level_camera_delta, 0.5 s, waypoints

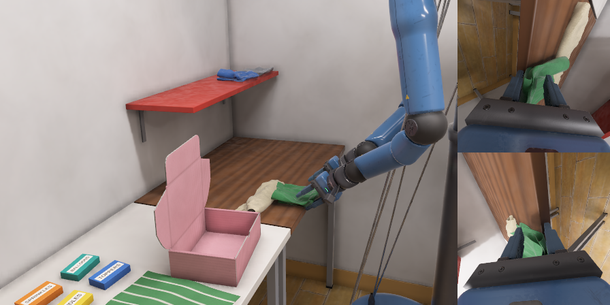R 297 624 1503, -73 62 28, 56 79 -26, 43. L 232 623 1360, -66 62 43, -56 -79 26, 43. Base. Camera 642, -1 31 95, 100 5 0

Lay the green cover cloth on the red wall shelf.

R506497496500500500481 L507497497500500501481 B500500500
